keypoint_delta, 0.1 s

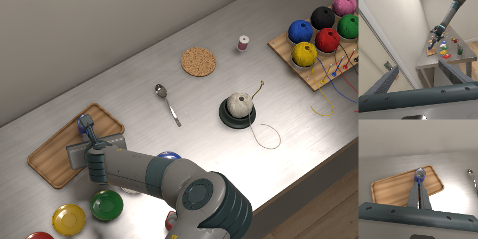R -121 1309 709, -22 74 63, 95 0 32, 4. L -618 1073 235, 52 24 82, 78 25 -57, 128. Camera 1354, 7 86 51, 100 -8 0

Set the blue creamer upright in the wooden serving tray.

R500508500505500502496500499 L500500500500500500500500500
